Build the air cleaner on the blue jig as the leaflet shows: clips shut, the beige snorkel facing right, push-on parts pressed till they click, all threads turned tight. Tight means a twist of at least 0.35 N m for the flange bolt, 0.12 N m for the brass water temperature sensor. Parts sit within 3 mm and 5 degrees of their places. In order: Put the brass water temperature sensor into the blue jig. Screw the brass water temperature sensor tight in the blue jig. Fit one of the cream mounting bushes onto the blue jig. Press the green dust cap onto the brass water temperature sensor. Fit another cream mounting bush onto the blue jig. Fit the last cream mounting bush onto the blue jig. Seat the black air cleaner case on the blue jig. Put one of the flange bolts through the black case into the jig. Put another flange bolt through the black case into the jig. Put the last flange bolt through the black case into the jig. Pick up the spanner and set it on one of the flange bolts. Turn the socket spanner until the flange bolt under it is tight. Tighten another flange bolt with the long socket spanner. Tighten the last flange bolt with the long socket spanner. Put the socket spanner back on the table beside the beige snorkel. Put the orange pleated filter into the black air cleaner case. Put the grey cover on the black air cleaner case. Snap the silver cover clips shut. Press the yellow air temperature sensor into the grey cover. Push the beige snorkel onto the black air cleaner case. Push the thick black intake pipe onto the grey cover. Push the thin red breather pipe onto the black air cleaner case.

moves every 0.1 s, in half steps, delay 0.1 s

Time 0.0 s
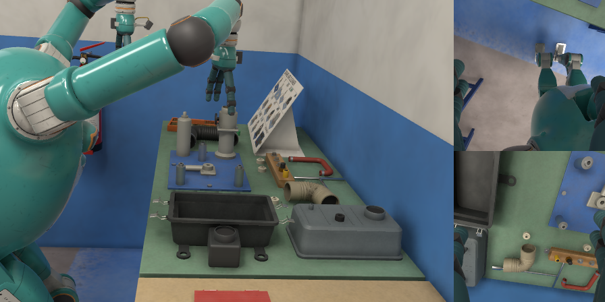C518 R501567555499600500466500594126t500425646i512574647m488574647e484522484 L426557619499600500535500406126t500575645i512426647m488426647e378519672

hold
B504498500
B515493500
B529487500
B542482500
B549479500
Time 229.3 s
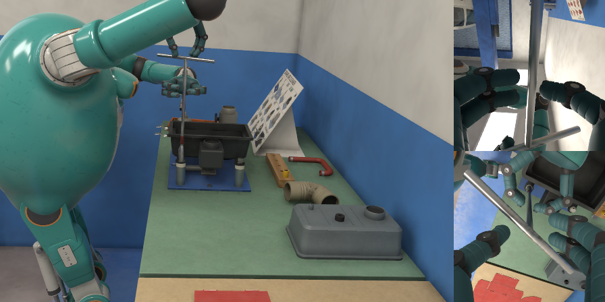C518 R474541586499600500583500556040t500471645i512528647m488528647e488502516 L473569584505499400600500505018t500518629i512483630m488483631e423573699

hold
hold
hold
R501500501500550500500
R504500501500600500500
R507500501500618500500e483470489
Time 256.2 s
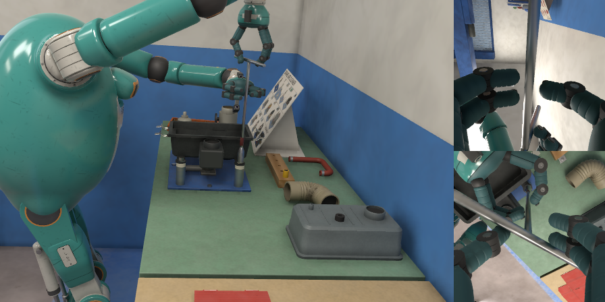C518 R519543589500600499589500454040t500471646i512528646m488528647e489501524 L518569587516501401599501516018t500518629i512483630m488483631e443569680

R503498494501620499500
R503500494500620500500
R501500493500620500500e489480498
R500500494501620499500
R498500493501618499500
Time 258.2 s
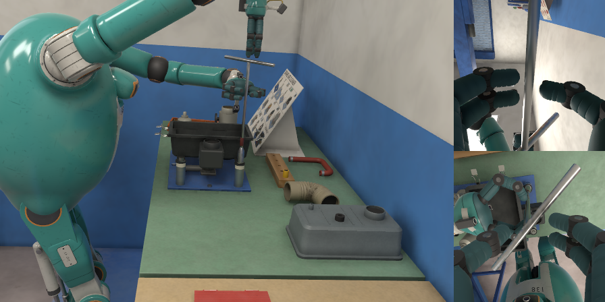C518 R520536588500600499512499401040t500471646i512528646m488528647e485494525 L518569587516501401599501516018t500518629i512483630m488483631e443569679

R497500506500382500500
R494500503499382501500
R494500503499382501500
R494502503500382503500
R493506502500382503500e507514498
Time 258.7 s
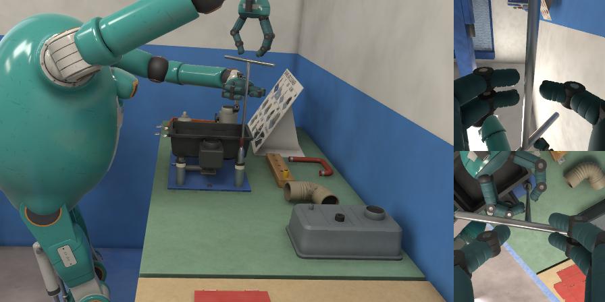C518 R519536589500600499594500467040t500471646i512528646m488528647e488499526 L518569587516501401599501516018t500518629i512483630m488483631e443569680

R494514500500390500500e504506493
R499526499500430500500e500500489
R500538500e502506489
R500524500500496500500
hold
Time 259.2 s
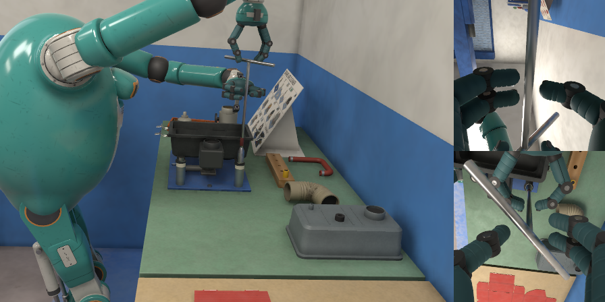C518 R518541589500600499595500530040t500471646i512528646m488528647e489501524 L518568587516501401599501516018t500518629i512483630m488483631e443569680

hold
hold
R503500500500550500500
R506500500501600499500
R506500500501620499500
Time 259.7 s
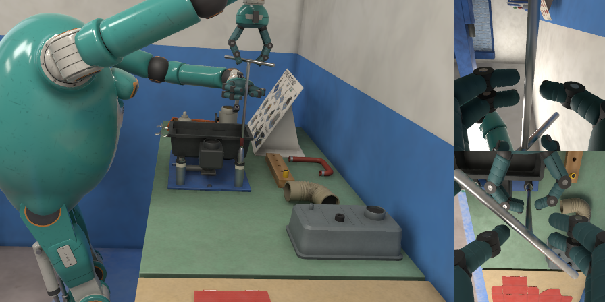C518 R519543589500600499600500506040t500471646i512528646m488528647e489501524 L518568587516501401599501516018t500518629i512483630m488483631e443569680

R504500498501620499500e489480500
R506500497500620500500
R504498496500620500500
R504502496500618500500
R503500494500620497500e487480496
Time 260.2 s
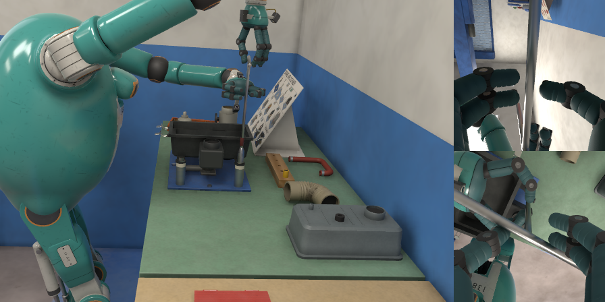C518 R520543588499600499558500419040t500471646i512528646m488528647e487497524 L518568587516501401599501516018t500518629i512483630m488483631e443569680

R501500493500620497500
R498500493501620499500
R497500494501620499500e486478498
R498498496501620499500
R496500496500620500500
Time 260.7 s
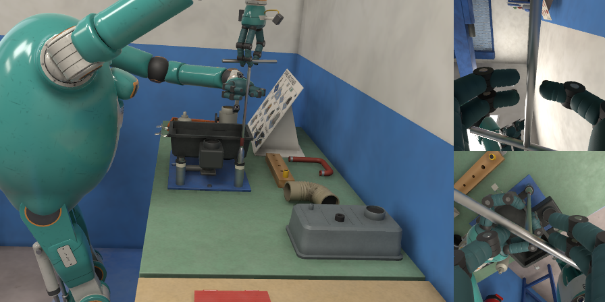C518 R520543587500600499442500419040t500471646i512528646m488528647e483492523 L518569587516501401599501516018t500518629i512483630m488483631e443569680

R494500497500620500500e482478502
R494500497501620499500
R496496499501604499500
R500494500499520501500
R504484501499430501500
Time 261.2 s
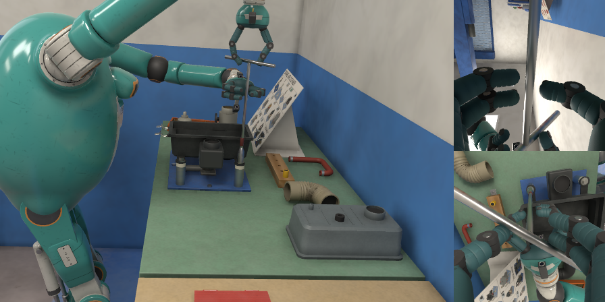C518 R519542586500600499400500503040t500471646i512528646m488528647e479486523 L518569587516501401599501516018t500518629i512483630m488483631e443569679

R506480503500390500500e508510500
R504480501500382500500e509510503
R503480503499382501500e511514505
R503480506499380501500e510514507
R504494507499380501500e513518507
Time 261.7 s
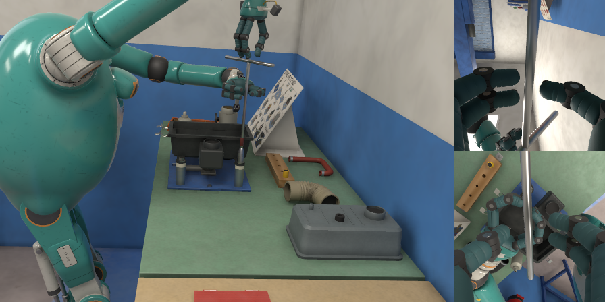C518 R520537587500600500436500423040t500471646i512528646m488528647e481489524 L518568587516501401599501516018t500518629i512483630m488483631e443569680

R502494507500380500500
R500502506499382501500
R497502506499380501500
R497500506500382500500
R496500504500382500500e508512500
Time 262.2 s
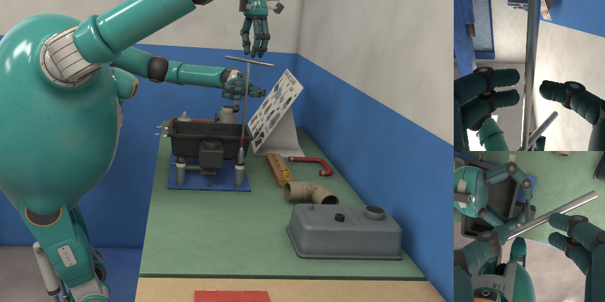C518 R520536588500600499552499414040t500471646i512528646m488528647e485494525 L518569587516501401599501516018t500518629i512483630m488483631e443569680

R494500503499382501500
R494502503499380501500
R494506503500382503500e507514498
R494514500500390503500
R496526499500430500500
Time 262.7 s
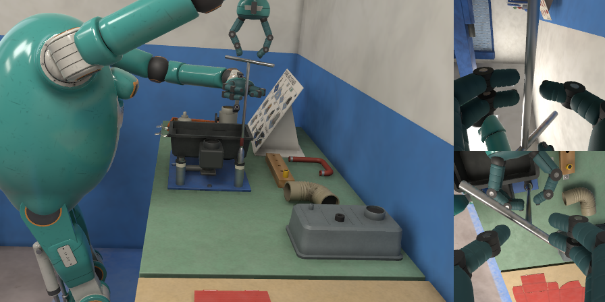C518 R519537589500600499600500507040t500471646i512528646m488528647e487498525 L518568588516501401599501516018t500518629i512483630m488483631e443569680

R500538497
R500526500500496500500
hold
hold
hold
R503500500500550500500
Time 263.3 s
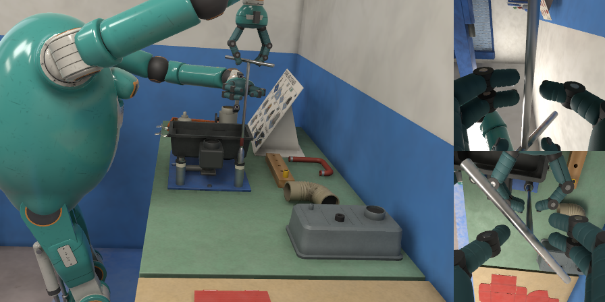C518 R518543589500600499596500528040t500471646i512528646m488528647e489502523 L518568587516501401599501516018t500518629i512483630m488483631e443569680

R506500500500600500500
R506500500501620499500e492482500
R507500498501620499500
R506500497501620499500
R504500496501620499500e490482499
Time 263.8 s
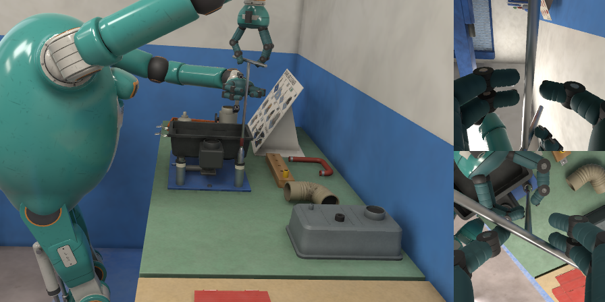C518 R520543589500600499586500450040t500471646i512528646m488528647e488499524 L518569588516501401599501516018t500518629i512483630m488483631e443569680

R504500493500620500500
R501500493500620500500
R500500494500618500500e487480499
R500500494501618499500
R498498496500620497500
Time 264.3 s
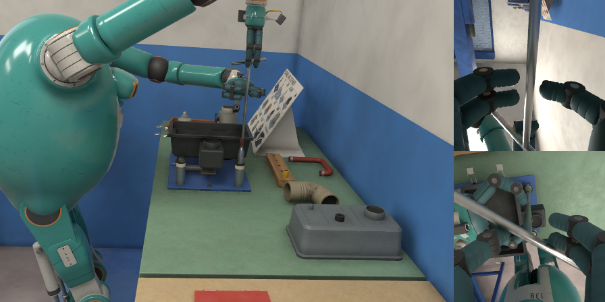C518 R520543587499600499492499400040t500471646i512528646m488528647e485494523 L518569587516501401599501516018t500518629i512483630m488483631e443569680

R497500494500620500500
R496500496500618500500e484478502
R496500496501620499500
R493500499501620499500
R496500499500606500500
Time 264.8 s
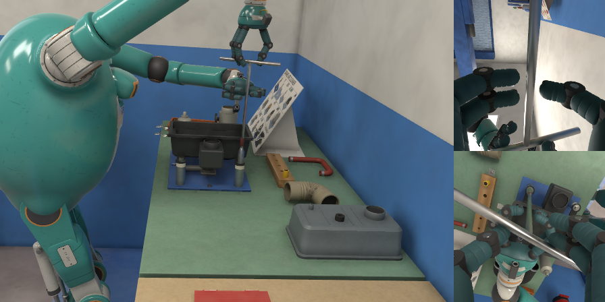C518 R520543586500600499412500453040t500471646i512528646m488528647e481489523 L518569587516501401599501516018t500518629i512483630m488483631e443569680

R500492500500520500500
R504482501500432500500e503504500
R506480500499390501500e507510501
R506480503499380501500e511514505
R504480504499382501500e511516505
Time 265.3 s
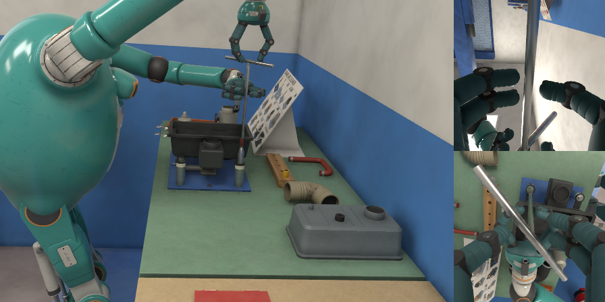C518 R519541586500600500405500470040t500471646i512528646m488528647e481488523 L518569587516501401599501516018t500518629i512483630m488483631e443569680

R503482506500382500500e510512507
R503488506500380500500
R500498506499380501500
R500502506499382501500
R500500506500382500500
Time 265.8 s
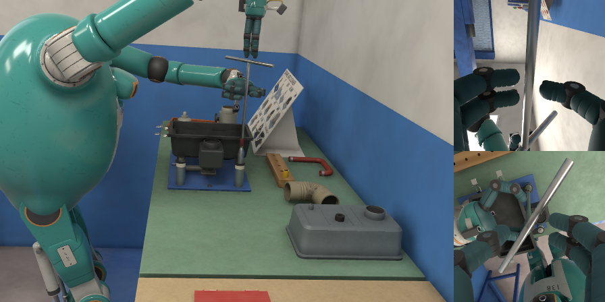C518 R520537587500600499485499401040t500471646i512528646m488528647e484492525 L518569587516501401599501516018t500518629i512483630m488483631e443569680

R497500506500382500500e509512503
R495500506499380501500
R493500504499380501500
R494502503500382500500
R496506502500382500500e507514496
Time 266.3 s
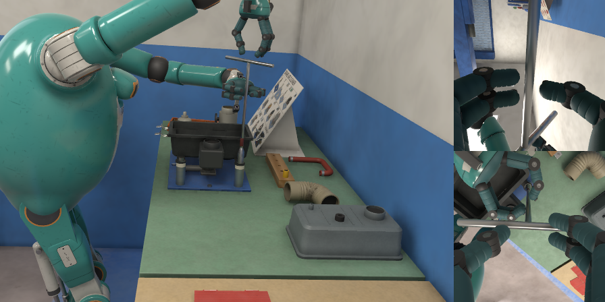C518 R519536589500600499588500453040t500471646i512528646m488528647e487497526 L518569587516501401599501516018t500518629i512483630m488483631e443569680

R496514499499390501500
R496528499499430501500
R499538499
R500526500
hold
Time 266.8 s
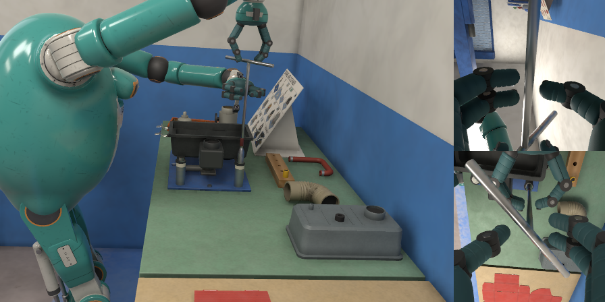C518 R518542589500600499597500526040t500471646i512528646m488528647e489502524 L518569587516501401599501516018t500518629i512483630m488483631e443569680

hold
hold
R503500500500550500500
R506500500501600499500e493484502
R506500500501616499500
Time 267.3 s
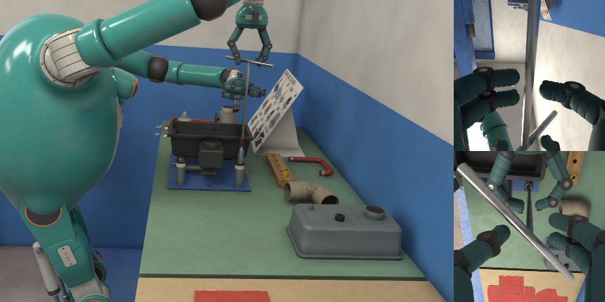C518 R518543589500600499598500520040t500471646i512528646m488528647e489502524 L518568587516501401599501516018t500518629i512483630m488483631e443569680

R506500497501618499500
R507498496501620499500
R504500496501618499500e489480500
R503500494500620500500
R503498494501620499500
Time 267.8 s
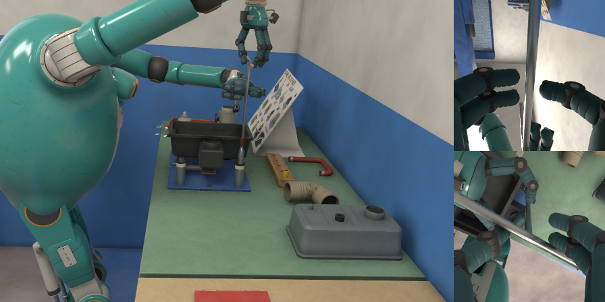C518 R520543588500600499554499416040t500471646i512528646m488528647e487497523 L518569587516501401599501516018t500518629i512483630m488483631e443569680

R503502494501618499500
R500500494501620499500e486476498
R497500494500620500500
R496500496500620500500
R496500496501620499500
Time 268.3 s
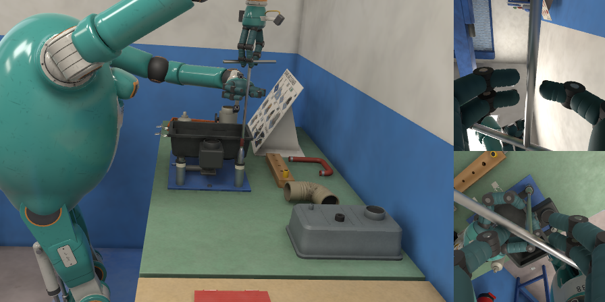C518 R520543587500600499447499415040t500471646i512528646m488528647e484492523 L518569587516501401599501516018t500518629i512483630m488483631e443569680

R496500496501620499500
R494500497500620500500e482476505
R494498500500604500500
R499490501500520500500
R503484500500432500500
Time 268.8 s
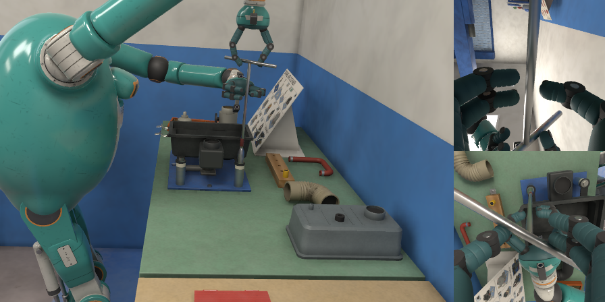C518 R519543586500600500400500506040t500471646i512528646m488528647e480487523 L518568587516501401599501516018t500518629i512483630m488483631e443569679

R506480500499390501500
R506480503499380501500e510512507
R506482505499378501500
R503482506500380500500
R502488504500382500500
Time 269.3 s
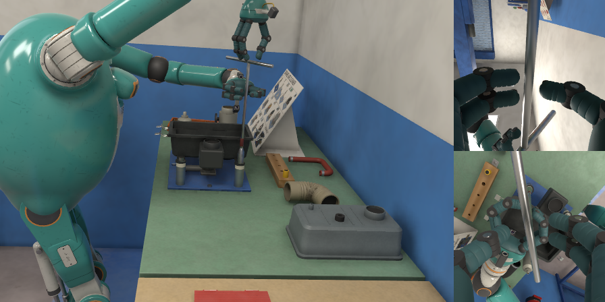C518 R520538587500600499433499426040t500471646i512528646m488528647e482490524 L518569587516501401599501516018t500518629i512483630m488483631e443569680

R502496504500382500500
R502500507499380501500e509514505
R499502507499382501500
R496500507499382501500
R496500504500380500500
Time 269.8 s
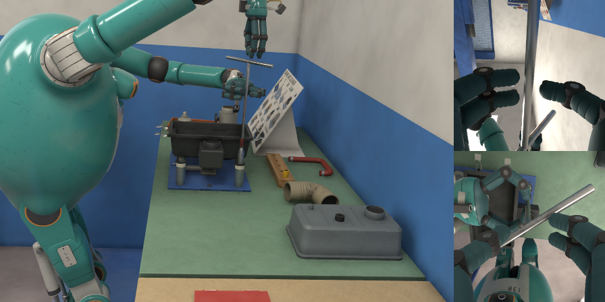C518 R520537588500600499537499407040t500471646i512528646m488528647e485494525 L518569587516501401599501516018t500518629i512483630m488483631e443569680

R497500503500382500500e507512501
R496502502499382501500
R493506502499382501500
R494516500499390501500
R497528500500432500500
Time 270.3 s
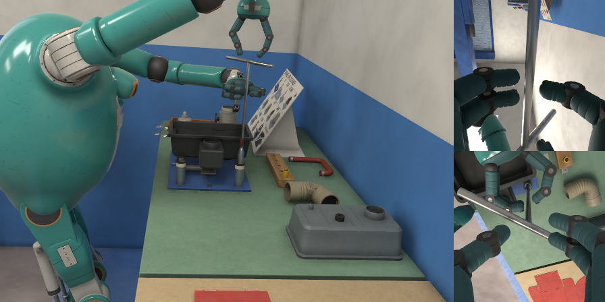C518 R519537589500600499600500492040t500471646i512528646m488528647e488499525 L518568587516501401599501516018t500518629i512483630m488483631e443569679

R500536500500476500500
R499526499
hold
hold
hold
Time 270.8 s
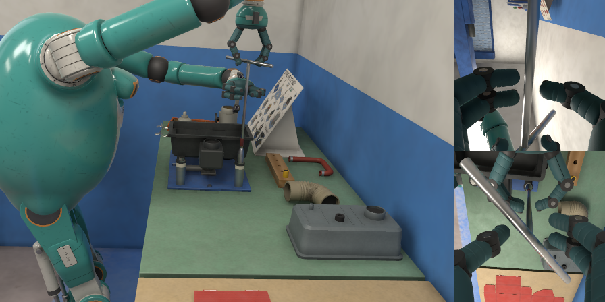C518 R518543589500600499597500523040t500471646i512528646m488528647e490503523 L518569587516501401599501516018t500518629i512483630m488483631e443569679

R504500501500550500500e494488500
R507500501500600500500
R506500500501618499500
R504498498501620499500
R504498496501620499500e489480498
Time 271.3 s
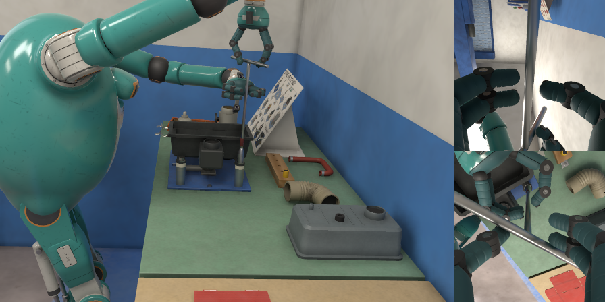C518 R519543589500600499589500455040t500471646i512528646m488528647e489501524 L518568588516501401599501516018t500518629i512483630m488483631e443569680

R504500496501618499500
R503500494501620499500
R501500493500622500500
R500500494500622500500e486478498
R500500494501620499500
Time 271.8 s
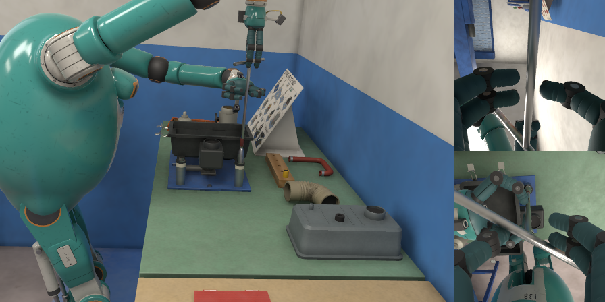C518 R520543588500600499498499400040t500471646i512528646m488528647e486496523 L518569587516501401599501516018t500518629i512483630m488483631e443569680

R497500494501620499500
R497500494500618500500
R497500494500618500500e484478502
R494500497501620499500
R493498499500620497500
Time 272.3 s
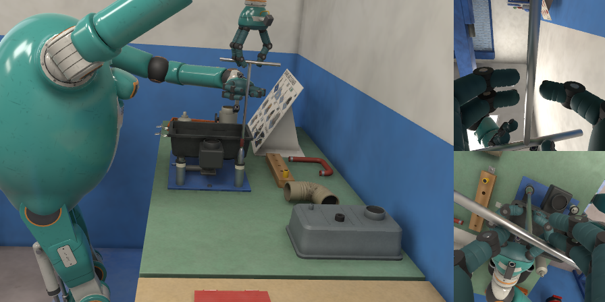C518 R520544586499600499414499448040t500471646i512528646m488528647e483491522 L518569587516501401599501516018t500518629i512483630m488483631e443569680

R496500499500604500500
R500492500500520500500
R504484501499430501500
R507480501499390501500e509510505
R506480503499382501500
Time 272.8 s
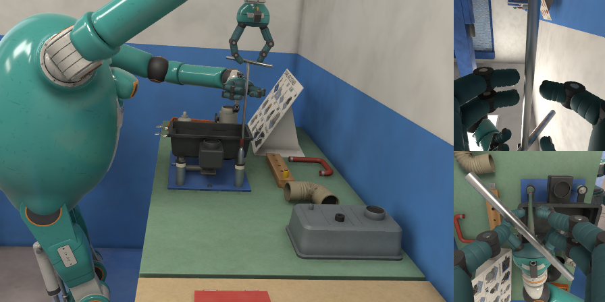C518 R519542586500600499401500485040t500471646i512528646m488528647e481489523 L518569587516501401599501516018t500518629i512483630m488483631e443569680

R504480504500380500500
R503482506500380500500
R503490506499382501500
R500498506499384501500e510514507
R500500506499382501500
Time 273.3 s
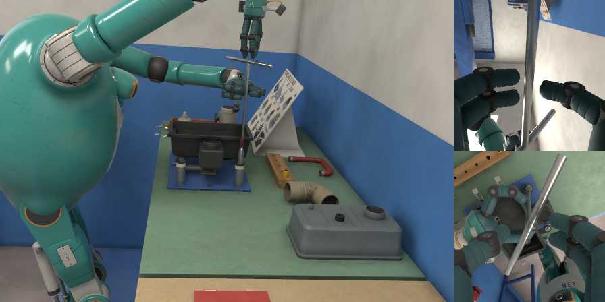C518 R520537587500600499480499402040t500471646i512528646m488528647e484493524 L518568587516501401599501516018t500518629i512483630m488483631e443569680

R500498506500382500500
R497502506500382500500
R496502504499380501500e507512501
R496500504499382501500
R494500503499380501500
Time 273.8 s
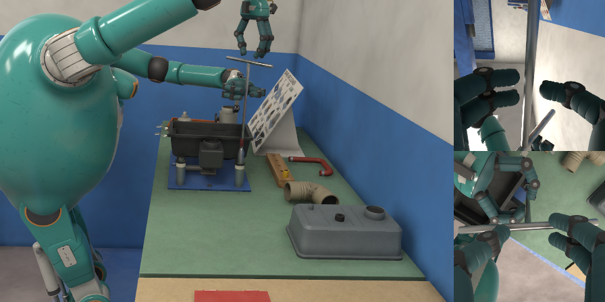C518 R520537589500600499579499439040t500471646i512528646m488528647e487497525 L518569587516501401599501516018t500518629i512483630m488483631e443569680

R493506502499382501500
R494514500499388501500e507516496
R497528500501432501500
R500536500501476501500
R500528500
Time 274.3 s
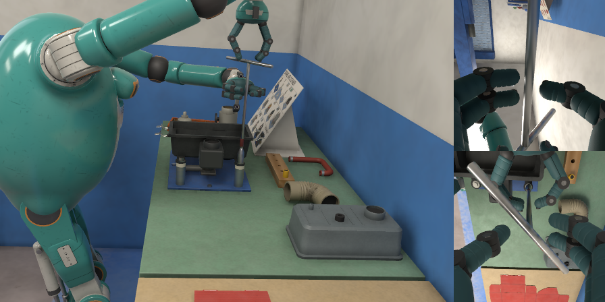C518 R518541589500600500598500520040t500471646i512528646m488528647e489501524 L518568587516501401599501516018t500518629i512483630m488483631e443569680

R500508500500500500500
hold
hold
R503500500500550500500
R506502500500600500500
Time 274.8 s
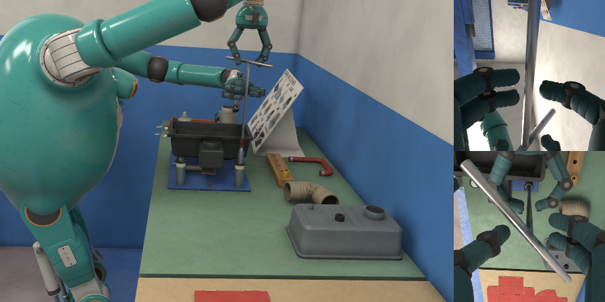C518 R518543589500600499599500516040t500471646i512528646m488528647e490503523 L518568587516501401599501516018t500518629i512483630m488483631e443569680

R506500500501618499500
R506500497501618499500e490480499
R504500496501620499500
R504498496500620500500
R503500494500622500500
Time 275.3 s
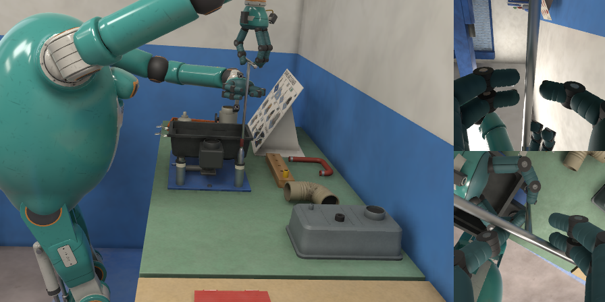C518 R520544589500600500559500419041t500471646i512528646m488529647e488499523 L518568587516501401599501516018t500518629i512483630m488483631e443569679

R503500494500620497500e489480498
R500500500500494500500
Rm500497499
hold
hold
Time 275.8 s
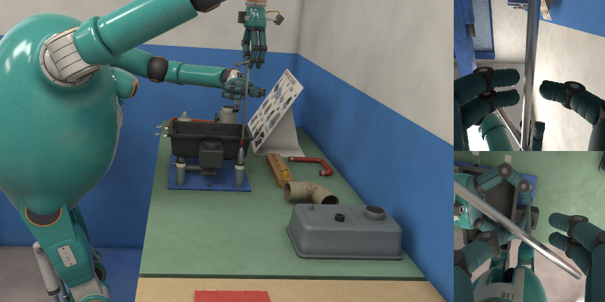C518 R520544588500600500532500405040t500471646i512528646m488528647e487498523 L518568587516501401599501516018t500518629i512483630m488483631e443569679

hold
R500500500500516500500
R501500499500530500500
R501500499500534500500
R500500497500534500500
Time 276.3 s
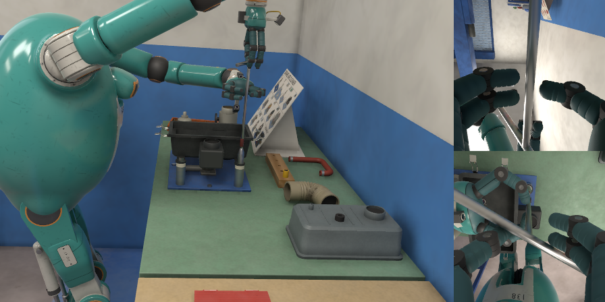C518 R520544588499600499518500402040t500471646i512528646m488528646e487497523 L518569587516501401599501516018t500518629i512483630m488483631e443569679

R499500499500534500500m500500501
R500500497500532500500m500499500
R501498499500520500500
Rm500496499
hold
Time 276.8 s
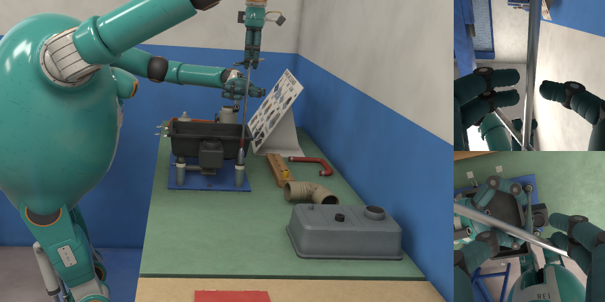C518 R520544588499600500496500400043t500469646i512528646m488531647e486497523 L518569587516501401599501516018t500518629i512483630m488483631e443569679

Rt500503499m500495499
hold
Rm500494498
L500502500t500494500i500504500m500504500
Rt500504499m500493498 L501506499t500493500m500505500
Rt500505499i500498500m500495499 L500508497i500505500m500505500
Rt500509498i500494499m500492498 L500506497t500496500i500505500m500505500
Rt500514496i500491498m500489497 Lt500502500i500505500m500505500
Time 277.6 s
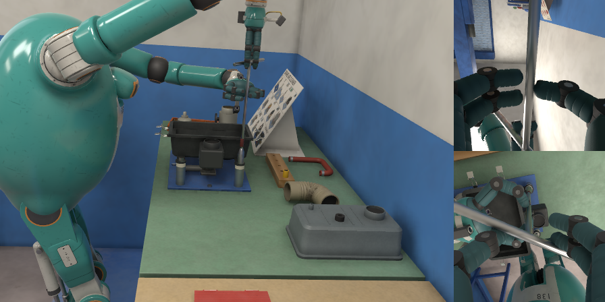C518 R520544588499600500496500400042t500470645i512528646m488530647e486497523 L518569587516501401599501516008t500512630i512487630m488487631e443569679

Li500505500m500505500
Rt500510498i500497500m500489498 Lt500497497i500503498m500503498
Rt500506499i500502501m500491499 Lt500486491i500508494m500509493
Rt500504499i500504501m500492499 Lt500479485i500514490m500515489
Rt500503500i500504501m500493499 Lt500479484i500516489m500517488
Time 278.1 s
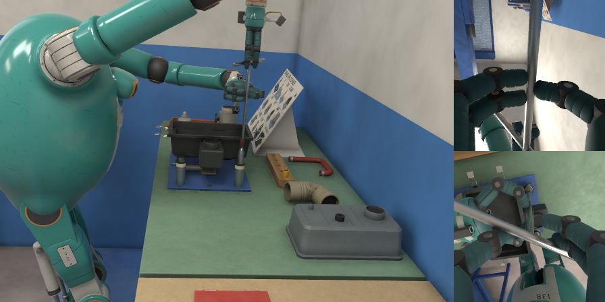C518 R520544588499600500497500400037t500472645i512520645m488531647e486497523 L518570587516501401599501516003t500511628i512491630m488491630e443570679

Ri500504501m500494499 Lt500479484i500517489m500518488
Rt500503500 Li500518489
Rt500503499i500502500m500495499
R501498499500498500500t500502499i500502500 Lm500519488
R501496499500466500500t500501499i500502500m500496499
